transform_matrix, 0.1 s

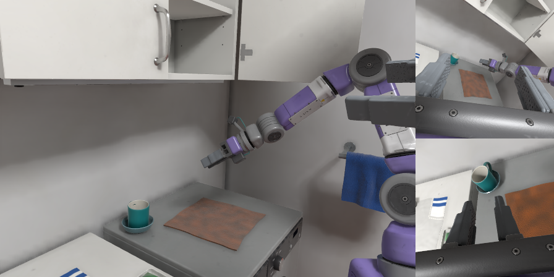R 496 -452 250, 82 -13 -56, -36 -88 -31, 30. L 291 77 518, 59 -80 -7, -71 -56 42, 94. Camera 501 447 529, 0 -98 -22, -100 -1 3
right matrix: 0.452 -0.357 0.818 0.496 -0.457 -0.880 -0.131 -0.452 0.766 -0.314 -0.560 0.250; gripper: 0.030
left matrix: 0.378 -0.714 0.589 0.291 0.198 -0.559 -0.805 0.077 0.905 0.421 -0.070 0.518; gripper: 0.094

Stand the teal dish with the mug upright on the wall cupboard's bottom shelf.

right matrix: 0.463 -0.418 0.782 0.536 -0.515 -0.844 -0.146 -0.467 0.721 -0.335 -0.606 0.213; gripper: 0.017
left matrix: 0.378 -0.715 0.589 0.291 0.198 -0.559 -0.805 0.077 0.904 0.421 -0.070 0.518
